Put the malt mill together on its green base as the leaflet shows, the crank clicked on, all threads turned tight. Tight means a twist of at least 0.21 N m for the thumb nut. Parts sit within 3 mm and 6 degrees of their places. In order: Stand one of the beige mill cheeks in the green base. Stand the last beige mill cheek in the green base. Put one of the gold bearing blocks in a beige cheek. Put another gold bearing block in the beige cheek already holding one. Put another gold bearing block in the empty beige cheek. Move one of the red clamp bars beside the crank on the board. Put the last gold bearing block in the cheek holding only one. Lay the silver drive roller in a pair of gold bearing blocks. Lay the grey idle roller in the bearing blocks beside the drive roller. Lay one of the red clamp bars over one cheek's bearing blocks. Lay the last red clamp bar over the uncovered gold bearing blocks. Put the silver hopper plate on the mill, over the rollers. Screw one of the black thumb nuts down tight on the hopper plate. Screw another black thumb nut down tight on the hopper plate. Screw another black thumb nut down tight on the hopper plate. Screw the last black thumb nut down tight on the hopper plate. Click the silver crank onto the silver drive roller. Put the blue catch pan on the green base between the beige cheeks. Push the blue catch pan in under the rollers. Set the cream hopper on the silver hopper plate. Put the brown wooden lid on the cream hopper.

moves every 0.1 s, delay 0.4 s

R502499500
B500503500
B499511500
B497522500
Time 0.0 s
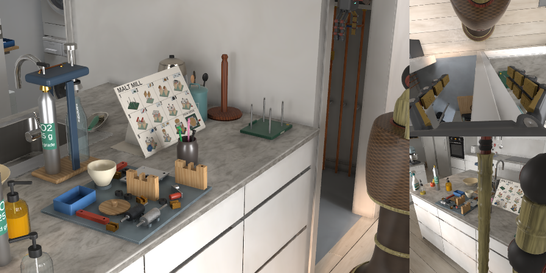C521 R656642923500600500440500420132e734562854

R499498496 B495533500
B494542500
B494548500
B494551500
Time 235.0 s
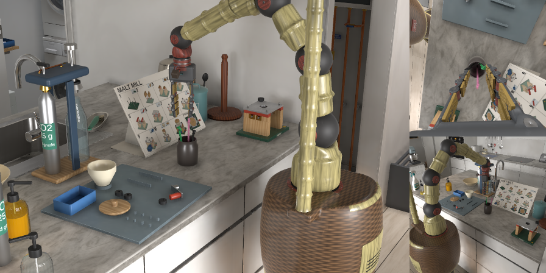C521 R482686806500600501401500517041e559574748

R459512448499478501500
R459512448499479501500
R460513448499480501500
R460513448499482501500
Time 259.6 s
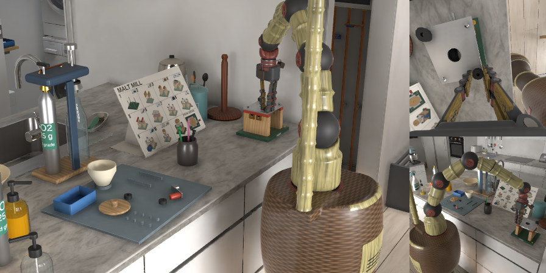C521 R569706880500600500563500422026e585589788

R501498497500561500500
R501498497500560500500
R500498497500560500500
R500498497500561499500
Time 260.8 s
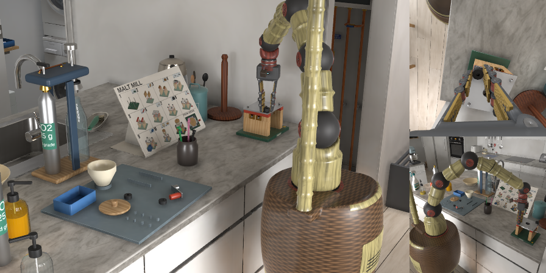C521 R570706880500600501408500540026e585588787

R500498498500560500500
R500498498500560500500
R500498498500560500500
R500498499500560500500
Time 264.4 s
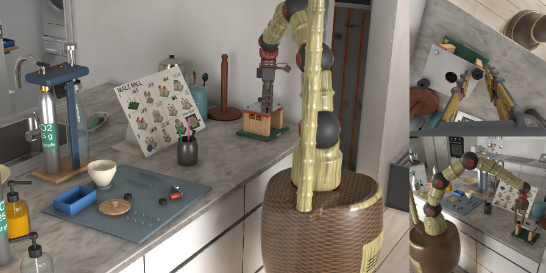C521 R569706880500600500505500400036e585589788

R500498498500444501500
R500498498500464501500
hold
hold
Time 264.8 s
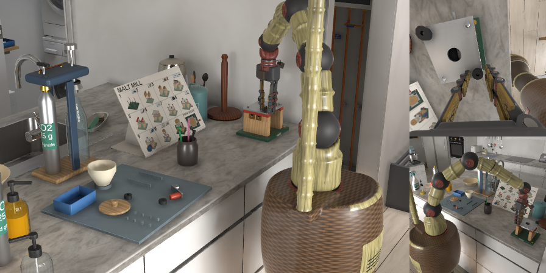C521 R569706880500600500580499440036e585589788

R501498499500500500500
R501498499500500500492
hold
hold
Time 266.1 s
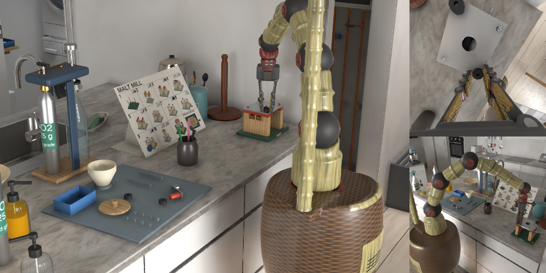C521 R569706880500600500597500477026e585589788

R501498498500560499500
R501498498500560500500
R501498497500561500500
R501498497500561500500
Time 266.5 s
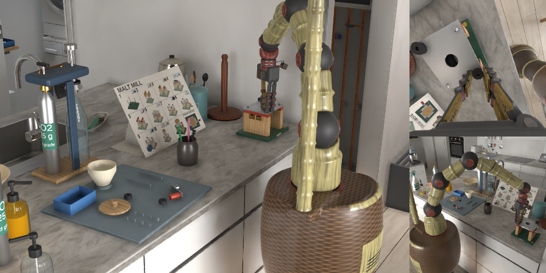C521 R569706880500600500554500416026e585589788

R501498497500560500500
R501498497500560500500
R501498497500560500500
R500498497499561500500
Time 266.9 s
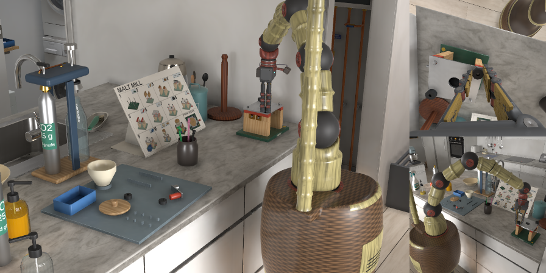C521 R569706881500600500459500409026e585589788

R500498497499561500500
R500498497500560500500
R500498497500560499500
R500498497500561500500
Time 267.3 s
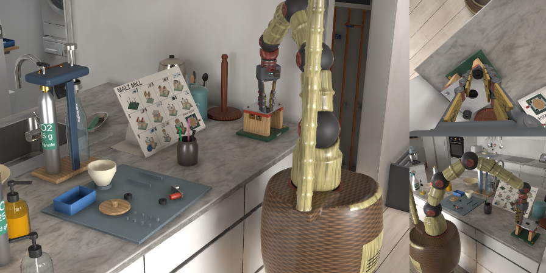C521 R569706881500600501407500464026e585589787

R500498498500561500500
R499498498500560500500
R499498498500560500500
R499498498500560500500
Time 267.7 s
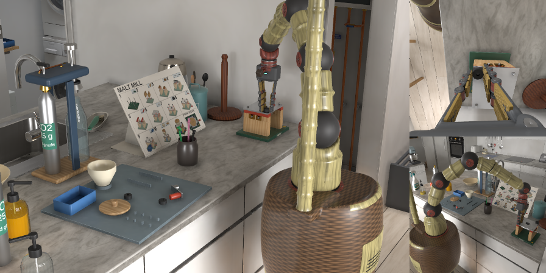C521 R570706881500600500419500558026e585589787

R500498498500560500500
R500498499500560500500
R500498499500560500500
R500498499500556500510
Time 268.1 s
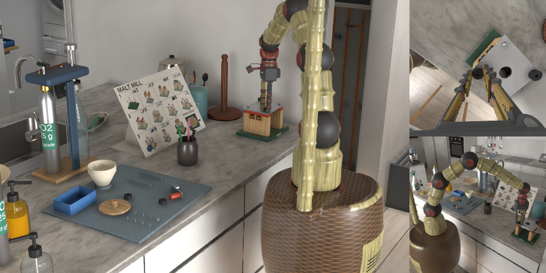C521 R570706880500600501494499600026e585589787

R500498499500535500509
R500498499500513500500
hold
hold
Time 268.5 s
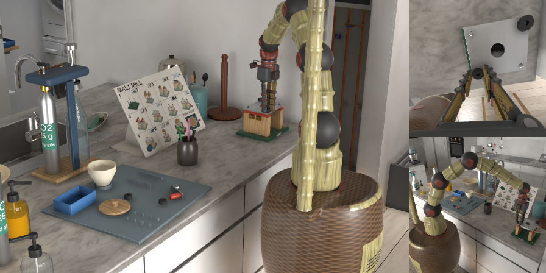C521 R569706880500600500574499567026e585589788

hold
R500498498500496500500
R501498498500478500500
R501498498500458500500
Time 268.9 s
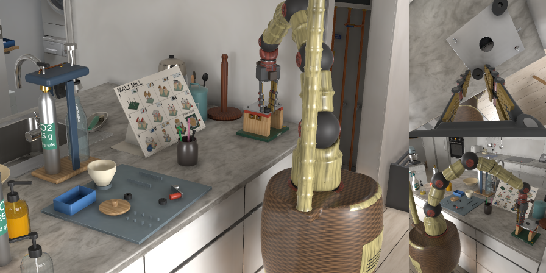C521 R569706880500600500591500541035e585589788

R500498498500448500500
R500498498500446500500
R500498499500446500500
R500498499500447500500
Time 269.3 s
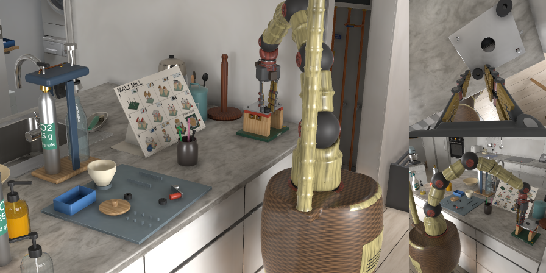C521 R569706880500600500585500553035e585589788

R500498499500447500500
R501498498500446500500
R501498498499446501500
R500498498499446501500
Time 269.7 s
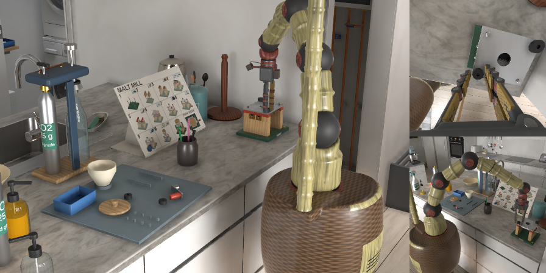C521 R569706880501600500523500597035e585589788

R500498499500446500500
R500499498501446500500
R500498498500446500500
R501498498500446500500
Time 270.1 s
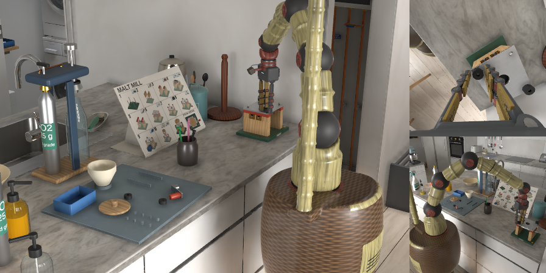C521 R569706880501600500455500590035e585589788

R501498499500446500500
R500498499500447500485
R500498499500447500500
R500498498500450500500
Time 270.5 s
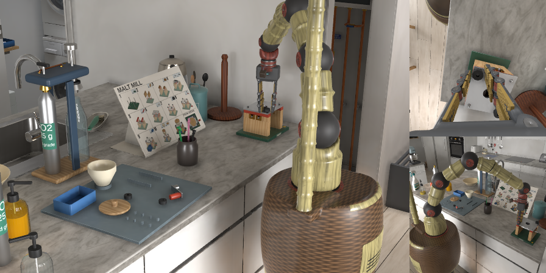C521 R569706880500600500402500521035e585589788

R500498498500468500500
R500498498500488500500
hold
hold
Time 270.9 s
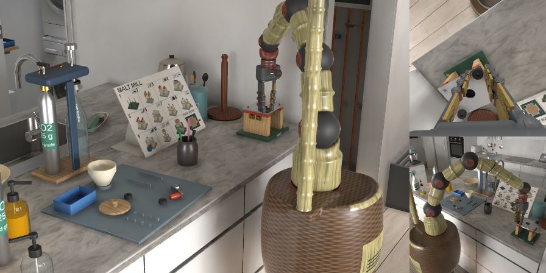C521 R569706880500600500416500445035e585589788

hold
R500498498500500500491
hold
hold
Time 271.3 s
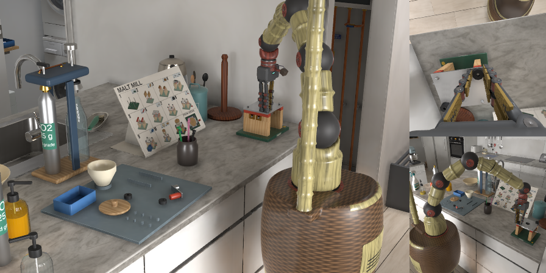C521 R569706880501600500436500424027e585589788

R500498498500522500500
R500498498500544500500
R500498498500553500500
R500498498500553500500
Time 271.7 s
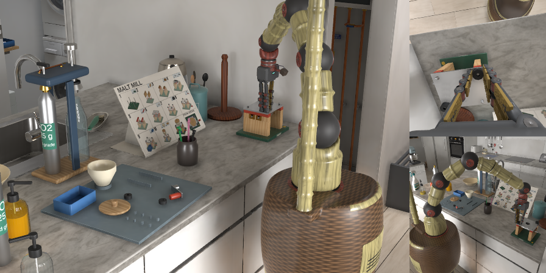C521 R569706880501600500436501423026e585589788

R500498498500553500500
R500498498500553500500
R500498498500553500500
R500498498500553499500
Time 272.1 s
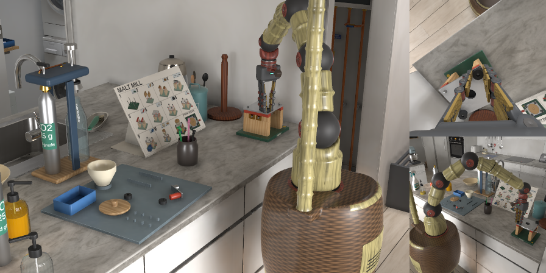C521 R569706880501600500411500455026e585589788

R500498498500553499500
R500498498500553499500
R500498499500552499500
R500498499500551499500
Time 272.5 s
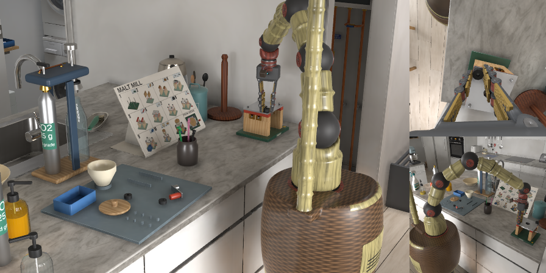C521 R569706880500600500405500532026e585589788

R500498499500541500500
R501498498500531500500
R501498498500526500500
R501498498500524500500
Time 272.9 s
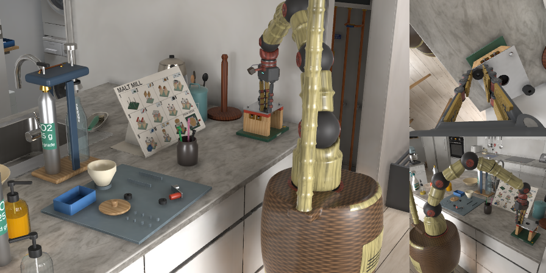C521 R569706880500600500455500589026e585589788

R501498498500516500500
hold
hold
R501498498500501499512
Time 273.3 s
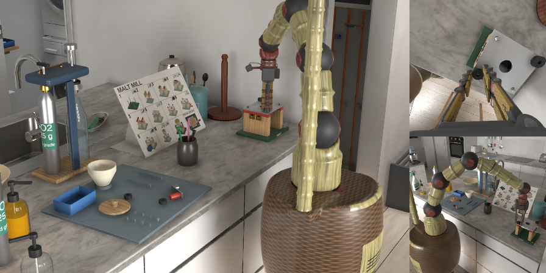C521 R569706880500600500513500599026e585589788

hold
hold
hold
R501498498500500500500
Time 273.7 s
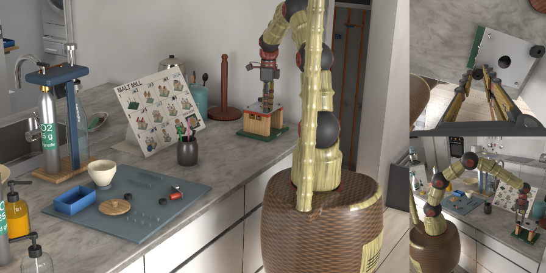C521 R569706880500600500526500597026e585589788

hold
R500497499
R500488499
R499476497
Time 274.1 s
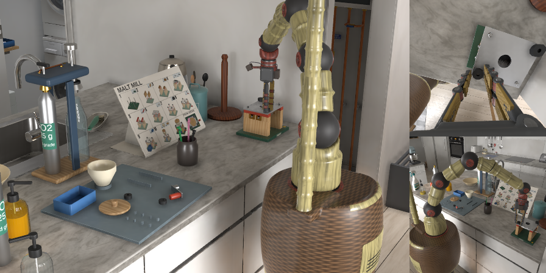C521 R569706880500600500526500596036e585589788

R495463491500499500500
R489458482500497500500
R479472466500494500500
R470491452500491500500
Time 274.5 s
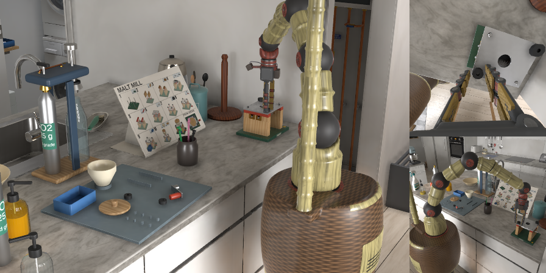C521 R569705880500600500526500596038e585589787

R466505445500489500500
R465509445499487500500
R466511446499485500500
R466512446499484501500
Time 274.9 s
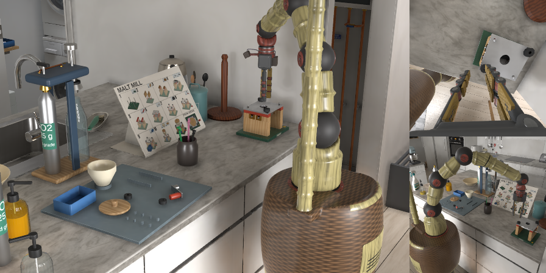C521 R565691873500600500522499598038e584581777

R466511445499484501500
R465511445499483501500
R465511445499482500500
R465511445499482500500
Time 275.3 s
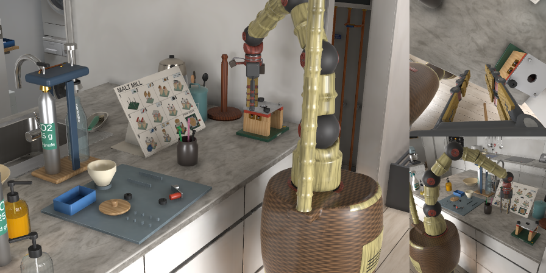C521 R550694850501600501503499600038e581575763

R465511445499481501500
R466511445499480501500
R466511445499480501500
R466511446499480501500
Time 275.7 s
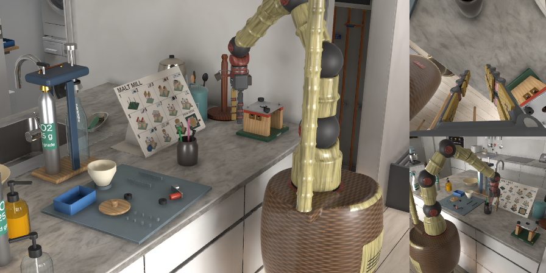C521 R535700827501600501478499598038e578572751

R466512446499480501500
R465511446499481501500
R465511446499481501500
R466511447499481501500
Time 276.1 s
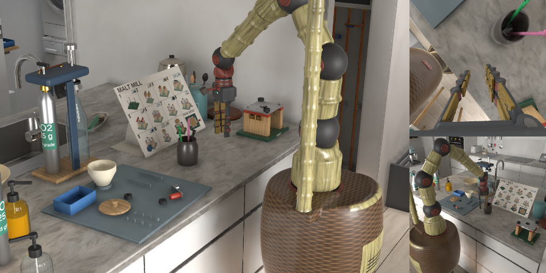C521 R520705804501600501452500588038e576571742

R467512447498482501500
R466512447498483501500
R465511446499484501500
R465511446499484501500
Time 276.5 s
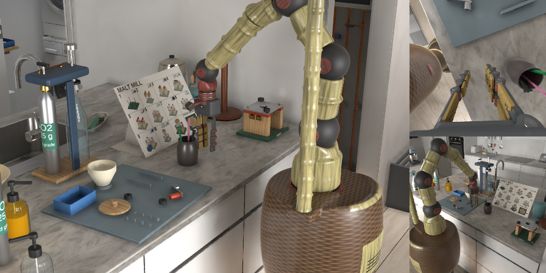C521 R505710780501600502429499571038e571572737

R467511448499485501500
R468511451498487501500
R472509456498490502500
R475508462499492502500
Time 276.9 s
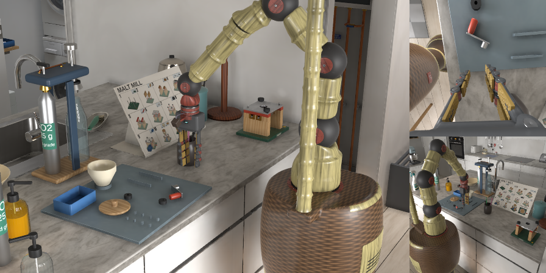C521 R490716757501600501414500550038e562574732

R480508469499494501500
R485509476499496501500
R490509485499498501500
R495508492
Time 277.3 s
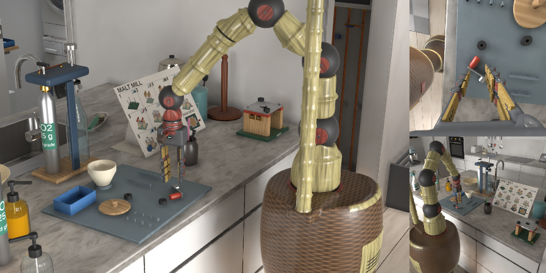C521 R477721736501600501406500533038e551578726

R499504497499499501500
hold
hold
hold
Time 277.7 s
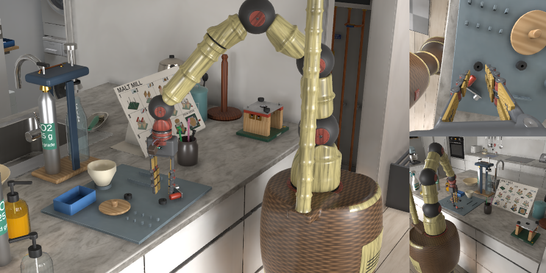C521 R470725725500600501404500527038e545582722

hold
hold
R501499501
hold
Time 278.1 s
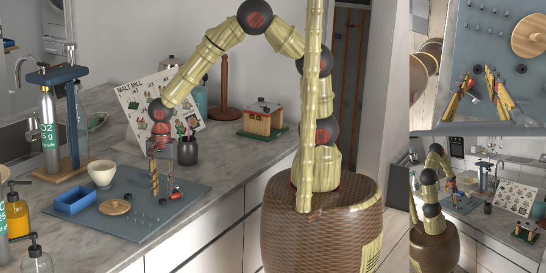C521 R469726724499600500403499526038e544582722

R502498501
hold
hold
hold
R501508500500501500500
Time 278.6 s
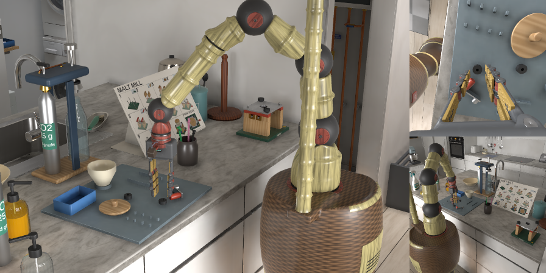C521 R469726725499600500403499526038e544583722

R501516499
R502518499
R501512500500500500500
R502505500
R502500500
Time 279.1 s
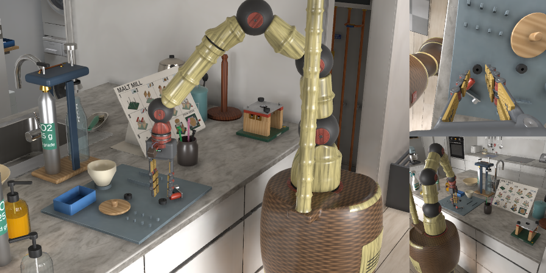C521 R469726725499600500403499526038e543583722

hold
R502498500500500500481
hold
hold
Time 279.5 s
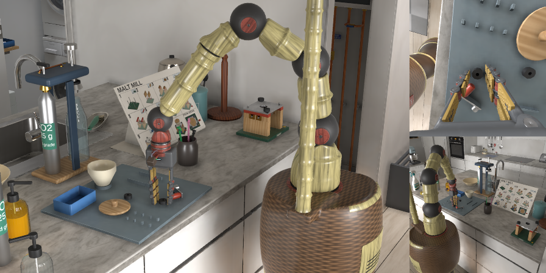C521 R469734724500600500404500527038e539586722

hold
hold
hold
hold
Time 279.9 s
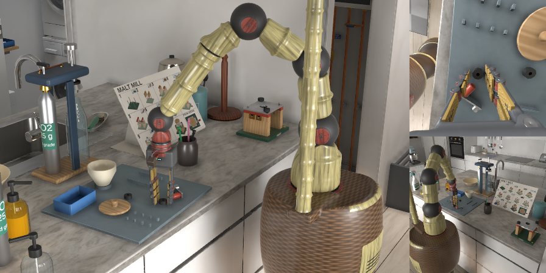C521 R469734724500600500404500527038e539586722

hold
hold
R501499501500500501490
R501497501
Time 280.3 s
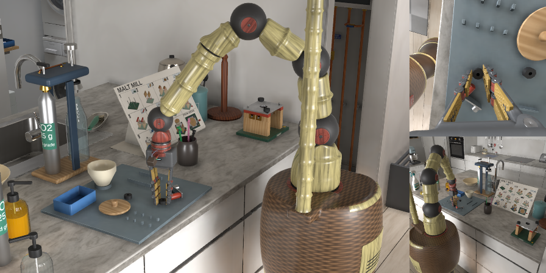C521 R469734724500600500404500527027e539586722

R502492500500500500500
R501485500
R501482500
R501482500
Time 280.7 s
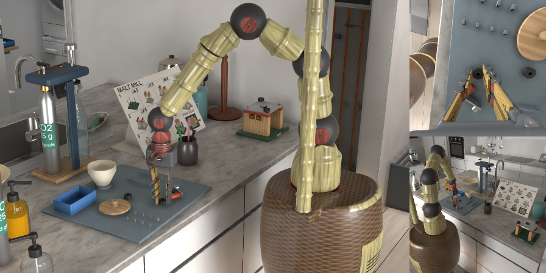C521 R469734724500600500404500527026e539586722

R501485500
R501489500
R501494500
hold
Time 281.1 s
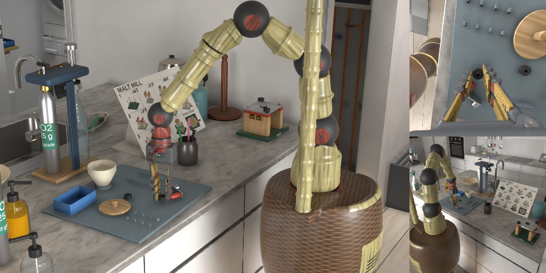C521 R469729724500600500404499527026e542584722

hold
hold
R508496510500498500500
R515494521500494500500
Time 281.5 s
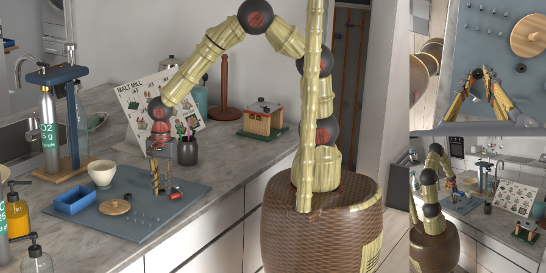C521 R469725724500600500404500527026e544582722

R524492534500489500500
R531490544500486500500
R535488551500482500500
R537488554501478500500
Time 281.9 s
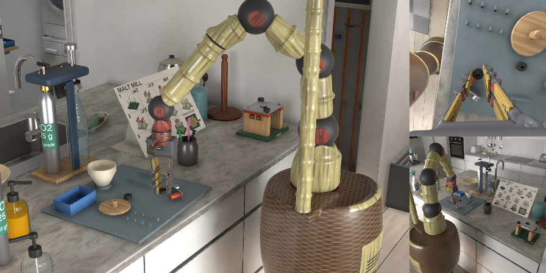C521 R471724727500600500403500525026e545582722

R537488555501475500500
R537488555501473499500
R538488556501471499500
R538488556502469499500
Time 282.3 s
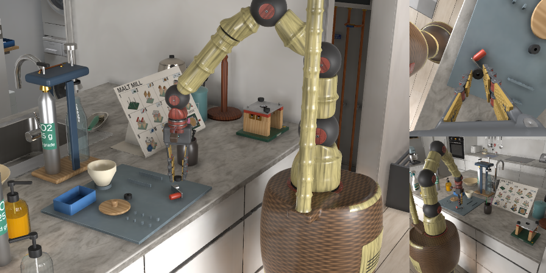C521 R483721746499600499400499501026e554577729

R537488555502468499500
R537488554501468499500
R535488553501468499500
R535489552501468500500
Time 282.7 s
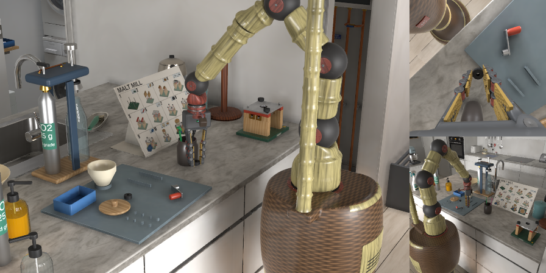C521 R497717767499600499406498467026e565574735

R534489551501468500500
R534489551502468499500
R533489550502468499500
R533489550501468499500
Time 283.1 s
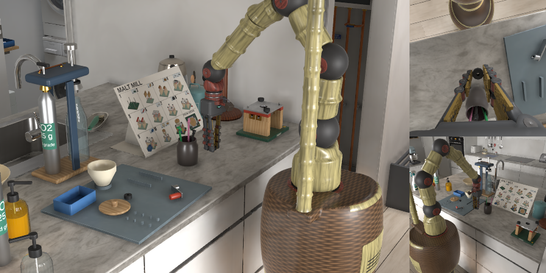C521 R513712793499600499435498424026e572573741

R533489550501468499500
R533490550501468500500
R534489550501468500500
R534488551502468499500
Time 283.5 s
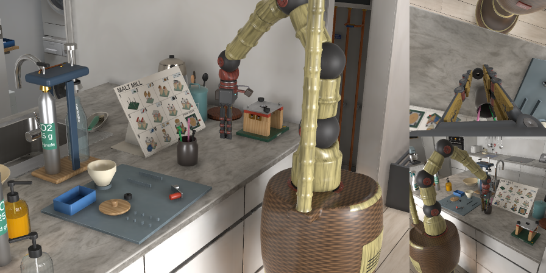C521 R527708814499600499477499403026e575573748

R535489552502468499500
R535489553501468499500
R536488555501469500500
R537489556501469500500
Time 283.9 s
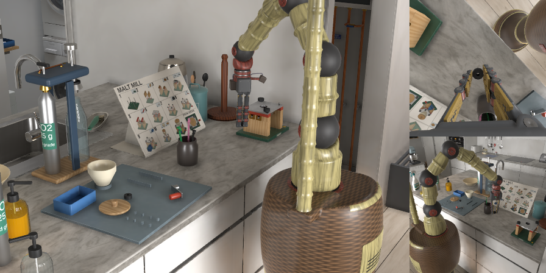C521 R540704833499600498517499402026e578575757

R537491556502470500500
R537494556502472499500
R536496554501474499500
R535498553501477499500
